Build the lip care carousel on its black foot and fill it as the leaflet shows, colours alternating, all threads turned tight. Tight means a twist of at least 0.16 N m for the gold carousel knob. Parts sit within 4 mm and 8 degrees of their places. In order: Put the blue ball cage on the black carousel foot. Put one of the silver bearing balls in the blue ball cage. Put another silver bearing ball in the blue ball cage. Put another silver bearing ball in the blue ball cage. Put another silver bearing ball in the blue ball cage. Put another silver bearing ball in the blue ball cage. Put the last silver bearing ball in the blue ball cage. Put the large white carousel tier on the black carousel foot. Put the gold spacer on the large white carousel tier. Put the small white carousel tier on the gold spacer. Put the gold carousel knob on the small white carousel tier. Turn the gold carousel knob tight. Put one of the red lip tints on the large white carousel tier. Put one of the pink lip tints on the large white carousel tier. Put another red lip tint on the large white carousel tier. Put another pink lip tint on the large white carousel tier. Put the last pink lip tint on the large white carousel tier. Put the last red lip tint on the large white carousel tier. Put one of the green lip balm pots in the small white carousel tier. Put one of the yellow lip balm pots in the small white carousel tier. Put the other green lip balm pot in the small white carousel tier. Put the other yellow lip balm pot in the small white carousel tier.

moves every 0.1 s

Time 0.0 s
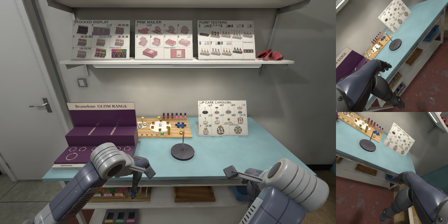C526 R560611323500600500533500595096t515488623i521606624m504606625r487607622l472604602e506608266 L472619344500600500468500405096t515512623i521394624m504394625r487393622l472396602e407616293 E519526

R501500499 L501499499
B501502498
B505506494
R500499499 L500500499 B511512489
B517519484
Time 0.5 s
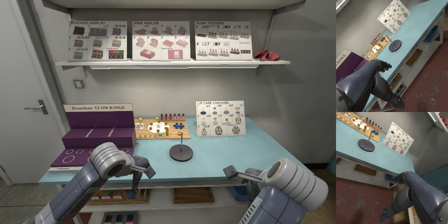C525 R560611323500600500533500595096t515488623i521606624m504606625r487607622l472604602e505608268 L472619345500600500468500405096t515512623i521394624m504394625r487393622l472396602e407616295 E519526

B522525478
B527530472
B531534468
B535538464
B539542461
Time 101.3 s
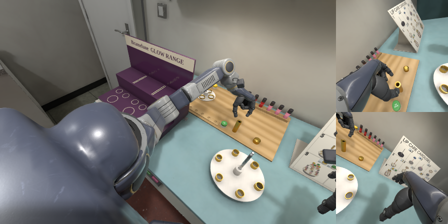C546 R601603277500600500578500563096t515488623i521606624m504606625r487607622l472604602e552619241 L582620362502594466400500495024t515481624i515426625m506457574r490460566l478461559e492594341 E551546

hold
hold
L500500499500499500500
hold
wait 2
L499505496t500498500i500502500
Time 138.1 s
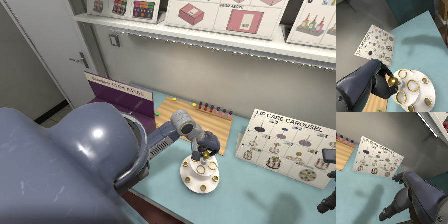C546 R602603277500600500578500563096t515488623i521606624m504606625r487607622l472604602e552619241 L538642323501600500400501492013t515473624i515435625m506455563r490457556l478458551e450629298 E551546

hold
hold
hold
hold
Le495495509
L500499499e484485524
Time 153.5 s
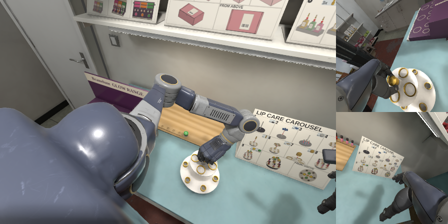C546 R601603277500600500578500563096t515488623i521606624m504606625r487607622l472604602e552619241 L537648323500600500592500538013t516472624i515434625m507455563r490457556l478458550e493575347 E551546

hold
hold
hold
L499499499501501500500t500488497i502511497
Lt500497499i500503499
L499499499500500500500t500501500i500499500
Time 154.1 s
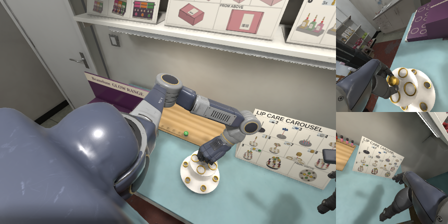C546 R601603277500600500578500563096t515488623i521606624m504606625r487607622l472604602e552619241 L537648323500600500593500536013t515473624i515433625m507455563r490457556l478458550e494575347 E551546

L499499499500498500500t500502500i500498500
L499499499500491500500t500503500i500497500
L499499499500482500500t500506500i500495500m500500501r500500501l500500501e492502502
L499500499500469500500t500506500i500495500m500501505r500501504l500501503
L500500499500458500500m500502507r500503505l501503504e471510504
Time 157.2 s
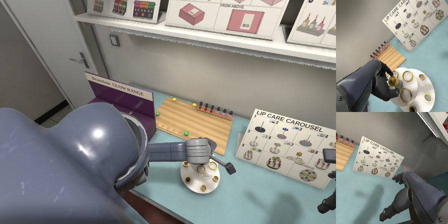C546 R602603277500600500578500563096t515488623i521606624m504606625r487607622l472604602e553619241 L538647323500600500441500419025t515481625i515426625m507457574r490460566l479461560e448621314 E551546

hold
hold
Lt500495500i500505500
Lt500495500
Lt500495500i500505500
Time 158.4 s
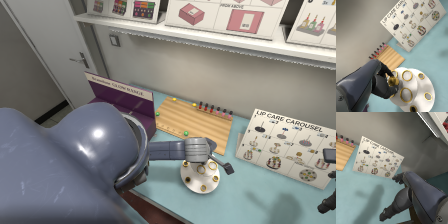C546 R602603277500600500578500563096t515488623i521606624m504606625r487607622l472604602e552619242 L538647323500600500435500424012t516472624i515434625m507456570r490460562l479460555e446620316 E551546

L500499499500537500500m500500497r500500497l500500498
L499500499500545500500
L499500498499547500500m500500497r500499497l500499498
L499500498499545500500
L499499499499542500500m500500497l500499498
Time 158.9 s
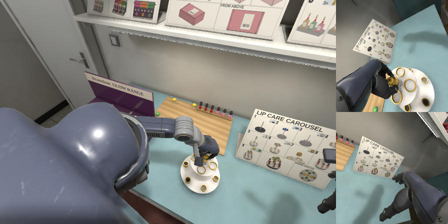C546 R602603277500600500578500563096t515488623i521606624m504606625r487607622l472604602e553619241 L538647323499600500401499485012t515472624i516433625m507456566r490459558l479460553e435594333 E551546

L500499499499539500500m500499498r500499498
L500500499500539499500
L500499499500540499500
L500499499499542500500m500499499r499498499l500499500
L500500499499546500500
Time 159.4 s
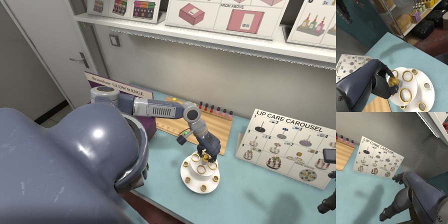C546 R602603277500600500578500563096t515488623i521606624m504606625r487607622l472604602e553619242 L538647323499600500423499564012t516472624i516433625m507455563r490458556l478459551e444583343 E551546

L500499498500549500500
L500499498500549501500e549496514
L500500498500549501500
L500499498500550501500e552491509
L499499498500550501500
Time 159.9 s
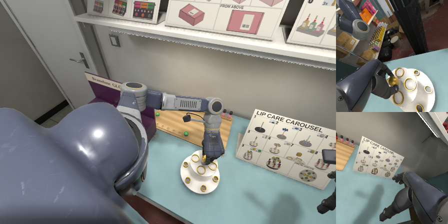C546 R601603277500600500578500563096t515488623i521606624m504606625r487607622l472604602e552619241 L537648323500600500505500600013t516472624i516434625m507455563r490457556l478458551e468582349 E551546

L499500498500549501500e550489502
L499499498500549501500
L499499498500549501500e543489496
L499499498500545501500
L499499498500537501500
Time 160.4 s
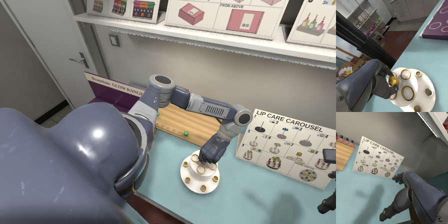C546 R601603277500600500578500563096t515488623i521606624m504606625r487607622l472604602e552619241 L537647323500600500577500564013t516472624i516434625m507455563r490457556l478458551e490576348 E551546

L499499498500526500500e518493496
L499499498501512500500
L499499498501503500500
L499499498
hold
Lt500490498i501510498
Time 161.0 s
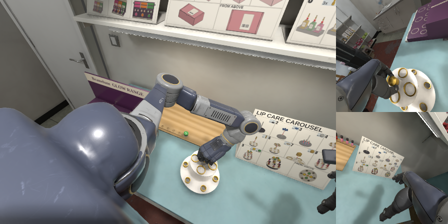C546 R601603277500600500578500563096t515488623i521606624m504606625r487607622l472604602e552619241 L537648323500600500593500537015t516474625i516433626m507455563r490457556l478458551e495574347 E551546

Lt500499500i500501500
Lt500501500i500499500
Lt500502500i500497500
L500499498500496500500t500503500i500496500
L500500499500489500500t500506500i500494500m500501502r500501502l500501501
L499500499500477500500t499506500m500502506r500502504l500502503
L499500499500464500500t499504500m500502507r501503505l501502506e477509504
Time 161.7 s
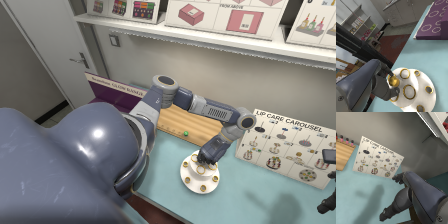C546 R601603277500600500578500563096t515488623i521606624m504606625r487607622l472604602e552619241 L537648323499600500580500560024t516480625i516427626m507456566r490459559l478459553e491577348 E551546

L499499500500455500500m500501507r500501506l501501503
L499499500501452500500m499500506e462509504
L499499499501452500500r500500504l500500502
L499499499500452499500r500500502l500500502e456509499
L499499498500452499500m500500501r500500502
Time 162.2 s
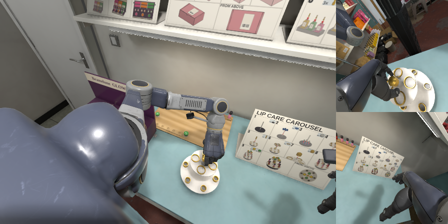C546 R601603277500600500578500563096t515488623i521606624m504606625r487607622l472604602e552619241 L537648323499600500511500599025t515481625i516426626m506457573r490460565l478460557e470581349 E551546

L499500498500452500500l500500502e452508492
L500499499501452500500r500500501
L500499499501452500500
L499500498500453499500l501501501e459500486
L499499498500455499500
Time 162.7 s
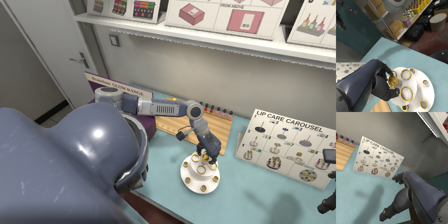C546 R601603277500600500578500563096t515488623i521606624m504606625r487607622l472604602e553619241 L537648323499600500428499569025t515481625i516426626m506457574r490459566l478460559e445584343 E551546

L499499498500456500500e472505484
L500500498500458500500e479516482
L500500498501459500500e485524481
L500499498501459500500
L501499499501457500500
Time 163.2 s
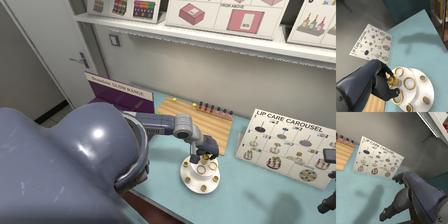C546 R602603277500600500578500563096t515488623i521606624m504606625r487607622l472604602e553619241 L537647323499600500401499488025t515481625i516426626m506457574r490460566l479461560e434593333 E551546

L500500500501455500500
L500499500501452500500
L500499499501456501500
L499500499501464501500
L498501499501477501500
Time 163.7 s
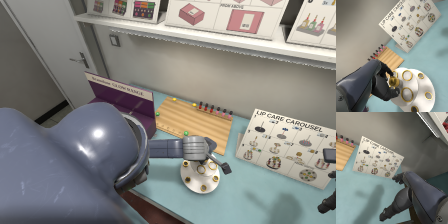C546 R602603277500600500578500563096t515488623i521606624m504606625r487607622l472604602e553619242 L537647323501600500437501422025t515481625i516426626m506457574r490460566l479461560e445619317 E551546

L498502499500490502500
hold
hold
L499500498t500498500i500501500
Lt500494500i500505500
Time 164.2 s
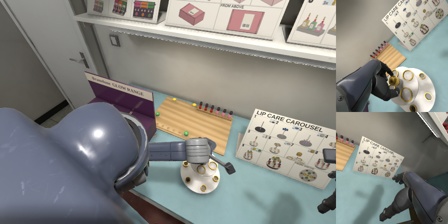C546 R602603277500600500578500563096t515488623i521606624m504606625r487607622l472604602e553619241 L537647323499600500441499419024t515481625i516426626m506457574r490460566l479461560e448621315 E551546

hold
Lt499494500i499505500
Lt499495500i499506500
Lt500495500i500506500
Lt500495500i500501500
Lt501495498i501506498
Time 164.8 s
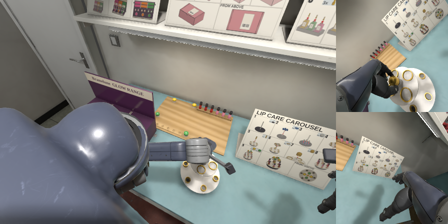C546 R602603277500600500578500563096t515488623i521606624m504606625r487607622l472604602e553619241 L537647323499600500441499420014t515473625i515432626m506457574r490460566l479461560e448621315 E551546

Lt501489496i501513496m500500498r500500498l500500498
Lt502483495i503520494m500500497r500500497
Lm500500497l501500497
L500499499500505500500m500500497r500500497l501499497
L500499498500513500500t501483495m500500497r500500497
L500499498500526500500i502517495m500500497l500500498
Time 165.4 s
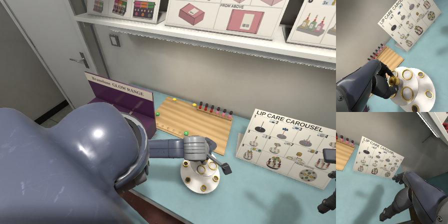C546 R602603277500600500578500563096t515488623i521606624m504606625r487607622l472604602e553619241 L537648323499600500430499429012t515472624i516434625m506457569r490460561l479460555e445619317 E551546

L500499498500540500500m500500497r500500497l500500498
L499500498500546500500
L499500498499547499500t502483495m500500497r500499497l500499498
L499499498499545500500
L499499498499541500500
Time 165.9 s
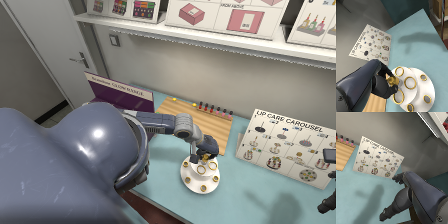C546 R602603277500600500578500563096t515488623i521606624m504606625r487607622l472604602e553619241 L537648323498600501400498506011t515471624i515433626m506457565r490459558l479459553e435592334 E551546

L499500498499539500500m500499498r500499498l500499498
L499499498499539500500e517483516
L499499498499540500500
L499500497499543500500m500499499r499499499
L499500497500547500500
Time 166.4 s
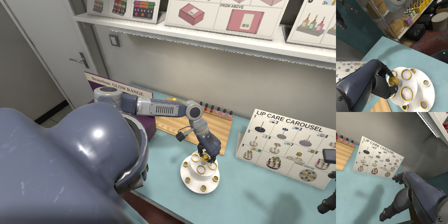C546 R601603277500600500578500563096t515488623i521606624m504606625r487607622l472604602e552619241 L537648323500600501433499574012t515471624i515433626m506455563r490458556l478459551e444584343 E551546

L499499497500549500500e544498515
L499499497500549501500
L499500497500549501500e551493511
L498500497500548501500
L498499498500548501500e550491504
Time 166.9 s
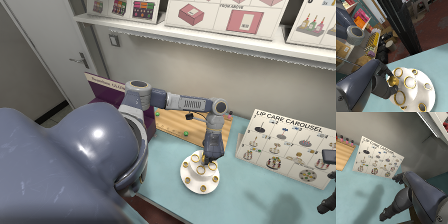C546 R601603277500600500578500563096t515488623i521606624m504606625r487607622l472604602e552619241 L537648323500600500518500598013t514472624i515434625m506455563r490458556l478459551e469582349 E551546

L498500498500549501500
L498500498501549500500e546489498
L498500498501549500500
L498500499501543501500e535489495
L499500499501535501500
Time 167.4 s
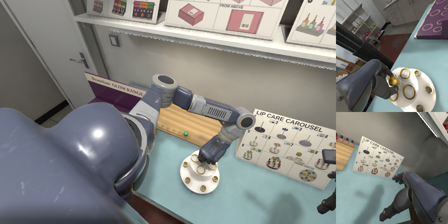C546 R601603277500600500578500563096t515488623i521606624m504606625r487607622l472604602e552619241 L537648323500600500587500549013t515473624i515435625m506455563r490458556l478459551e491576348 E551546

L499500499501523500500
L498499499500510500500
hold
L499500500
hold
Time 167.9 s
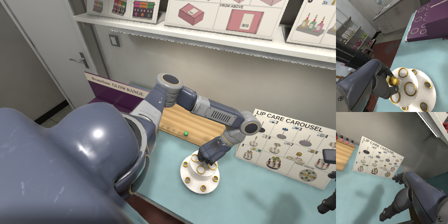C546 R601603277500600500578500563096t515488623i521606624m504606625r487607622l472604602e552619241 L537648323500600500593500536013t515473624i515435625m506455563r490458556l478459551e495575347 E551546

Lt501483495i502515495r500499500
Lt501492498i501507498
Lt501500500i500499500r500501500
Lt500502500i500498500r500501500
Lt500503500i500497500
L499499499501494500500t500503500i500497500
L499499499500485500500t500506500i500494500m500501503r500501502l500501501
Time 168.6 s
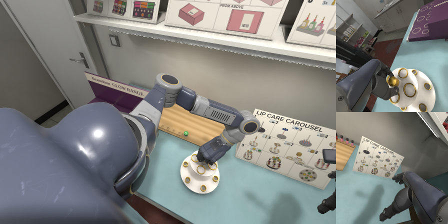C546 R601603277500600500578500563096t515488623i521606624m504606625r487607622l472604602e552619241 L537648323499600501592500540018t515476624i515431625m506455563r490458556l478459551e494575347 E551546

L500500499500472500500t500504500m500502507r500501503l500501503e484505503
L499500499500457499500m500502507r500501507l501503504
L499500499500449499500m500501507l501501505e461511505
L499499499500447500500m500500505
L499499499500447500500r500501503l500500503e452511500
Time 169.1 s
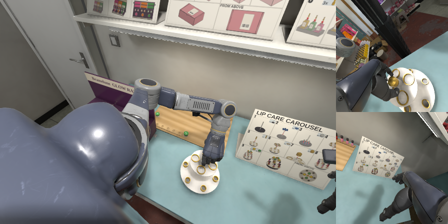C546 R601603277500600500578500563096t515488623i521606624m504606625r487607622l472604602e552619241 L537648323499600500526500596024t515480624i515426625m506457573r490459563l479461557e477580349 E551546

L499499499500447499500m500499502r500500502
L500499498501447499500r500500502l500500502e447508492
L500499499501447500500
L499499499500447500500r500500501e451502486
L499499498500447499500l501500501
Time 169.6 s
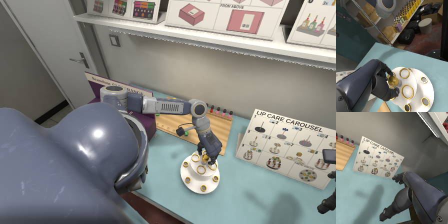C546 R601603277500600500578500563096t515488623i521606624m504606625r487607622l472604602e552619241 L537648323499600501439499580024t515480624i515426625m506456574r490460566l478461559e449584344 E551546

L500499498501450499500
L500500497500455500500e473508484
L500500497500458500500e478532474
L500499498500459500500e484545468
L500499499501458500500
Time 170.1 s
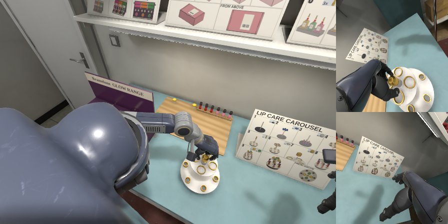C546 R602603277500600500578500563096t515488623i521606624m504606625r487607622l472604602e553619241 L537648323499600500400499506024t515480624i515426625m506456574r490460566l479461560e434594332 E551546

L500500499501455500500
L500499499501450500500
L500499500501451500500
L500499499501459501500
L499501498501473502500
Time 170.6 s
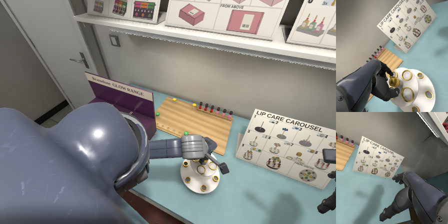C546 R602603277500600500578500563096t515488623i521606624m504606625r487607622l472604602e553619241 L538647323501600500430501428024t515480624i515426625m506456574r490460566l479461560e444620314 E551546

L498502498501488502500
hold
hold
hold
L499500499500500500500
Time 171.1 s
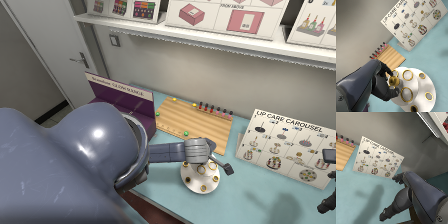C546 R602603277500600500578500563096t515488623i521606624m504606625r487607622l472604602e553619241 L537648323500600501438500421024t515480624i515426625m506456574r490460566l479461560e447622312 E551546

Lt500496500i500504500
Lt500495500i500505500
Lt500495500i500505500
Lt500496500i500505500
Lt500496500i500505500
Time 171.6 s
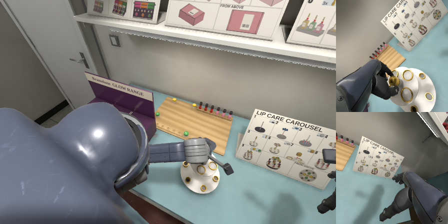C546 R602603277500600500578500563096t515488623i521606624m504606625r487607622l472604602e552619241 L537648323500600501438500421016t515475624i515432626m506456574r490460566l479461560e447622312 E551546

Lt500496500i500505500
L500499498t500499500i500502500
Lt501494498i501508498m500500499r500500499l500500499
Lt501487497i502514496m500500497r500500497l500500497
Lt502483495i503518494
L500499498500502500500m500500497r500500497l501500497
L500499498500509500500t501483495i502518494m500500497r500500497l501499498
L500499498500519500500m500500497l501499498
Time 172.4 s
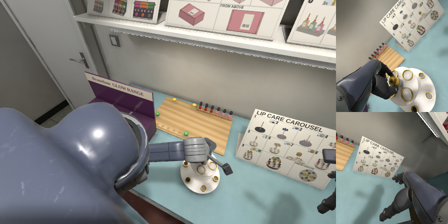C546 R602603277500600500578500563096t515488623i521606624m504606625r487607622l472604602e553619241 L537648323500600500436500423012t515473624i516434625m506456571r490460563l479461556e445621313 E551546

L500499498500535500500m500500497r500500497l500500498
L499500498499547500500m500500497l500500498
L499500498499548500500m500500497r500499497l500500498
L499499498499545499500
L499499498499543499500m500500497r500499498l500499498
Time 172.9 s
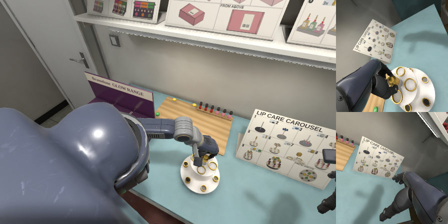C546 R602603277500600500578500563096t515488623i521606624m504606625r487607622l472604602e553619241 L537648323499600500400499494012t515472624i515433625m507456565r490459558l479460553e434596331 E551546

L499499498500541500500e511463527
L499499499500541500500m500499498r500499498
L499499498499544500500
L499499498499547500500
L499499498499551500500r499498499l500499499
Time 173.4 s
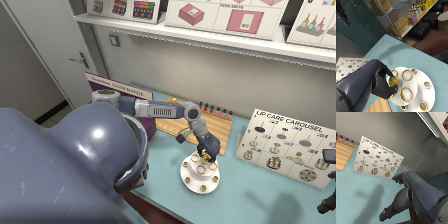C546 R601603277500600500578500563096t515488623i521606624m504606625r487607622l472604602e552619241 L537648323500600500422500562012t515472624i515433625m507455563r490458556l479459551e444586342 E551546

L499499498500553500500e549497517
L499499498500554500500
L499499498500554500500e556490512
L499499498500553500500
L499499498500553500500e554487503
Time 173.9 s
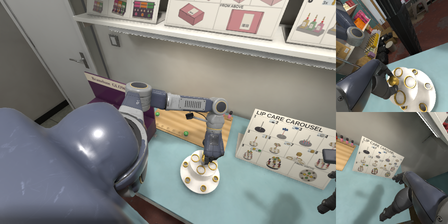C546 R601603277500600500578500563096t515488623i521606624m504606625r487607622l472604602e552619241 L537648323501600499511501599012t514472624i515433625m507455563r490457555l478458550e472583349 E551546

L499499498501553500500
L499499499501553500500e545485497
L499498499500547500500
L499498499501538500500
L499499499501523500500
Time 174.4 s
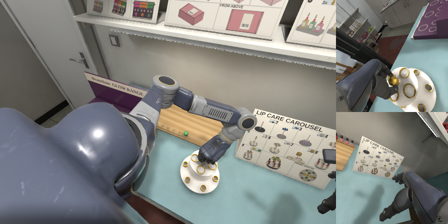C546 R601603277500600500578500563096t515488623i521606624m504606625r487607622l472604602e552619241 L537648323500600499590500544013t515472624i515434625m507455563r490457555l478458550e493576348 E551546

L499499499500509500500
L499498500
hold
Lt502485496i503516495
Lt501493498i501508498e503494500
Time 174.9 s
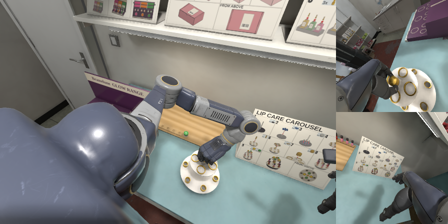C546 R601603277500600500578500563096t515488623i521606624m504606625r487607622l472604602e552619241 L537648323500600499593500536013t515472624i515434625m507455563r490457555l478458550e494576347 E551546

Lt500501500i500499500
Lt500502500i500498500e505491500
L499499499t500503500i500497500
L499499499500493500500t500503500i500497500e500496501
L499500498500484500500t500506500i500495500m500501504r500501502l500501501
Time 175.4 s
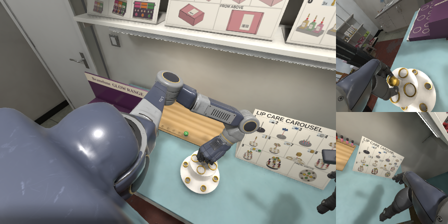C546 R601603277500600500578500563096t515488623i521606624m504606625r487607622l472604602e552619241 L537648323500600499590500543019t514476624i515430625m507455563r490457556l478458550e495572348 E551546

L500500499501470500500m500501506r500502506l501502505
L499499499500456500500m500500506r500502504l500502504e471508506
L499499499500449500500m500500506r500503504l501501506
L499499499500447500500m500500505r500502504
L499500499500447500500m500501504l501501504
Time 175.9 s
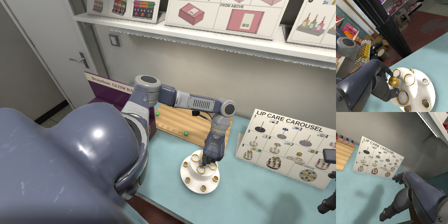C546 R601603277500600500578500563096t515488623i521606624m504606625r487607622l472604602e552619241 L537648323500600500525500597024t514480624i515426625m507456572r490461563l479460557e477577350 E551546

L499499499500447500500l500500502
L500499498500447500500r500500502e447509492
L500499498500447500500l500500501
L499499498500448500500e450502486
L499499499501448500500r500499501
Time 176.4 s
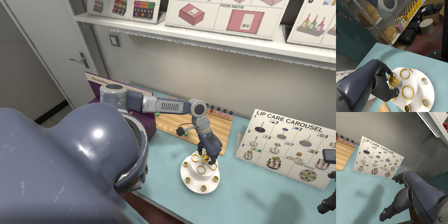C546 R601603277500600500578500563096t515488623i521606624m504606625r487607622l472604602e553619241 L537648323499600500431500572024t514480624i515426625m507457574r490461565l478461560e449582345 E551546

L499500499501452500500m500499501e467488490
L500500498500458499500e476493491
L500499497500462500500e479517484
L500499497500462500500e483534478
L500499498500462500500
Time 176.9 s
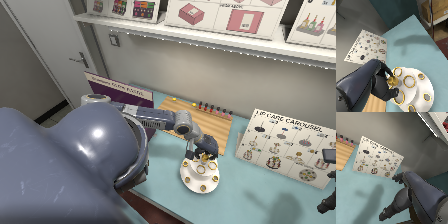C546 R602603277500600500578500563096t515488623i521606624m504606625r487607622l472604602e553619241 L537648323500600499400500502024t514480624i515426625m507456574r490460566l478461560e435587337 E551546

L500499498501461500500
L500500499501455501500
L500500500501451501500
L500499500501456501500
L499500499501466501500
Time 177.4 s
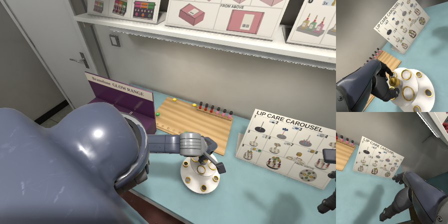C546 R602603277500600500578500563096t515488623i521606624m504606625r487607622l472604602e553619241 L538647323501600499429500429024t514480624i515426625m507456574r490460566l478461560e442614321 E551546

L498501498500482501500
hold
hold
L499500499501500501500
Li500501500
